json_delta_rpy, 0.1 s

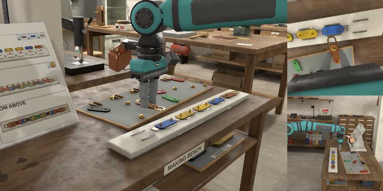R 795 23 68, 0 0 -100, 24 97 0, 27. Camera 512 704 333, 38 -87 -32, -91 -41 2

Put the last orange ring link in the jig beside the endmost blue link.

{"arm": {"position": {"x": -1.7, "y": 5.1, "z": -0.2}, "rotation": {"roll": 0.0, "pitch": 0.0, "yaw": -4.1}, "grip": 0.20}}
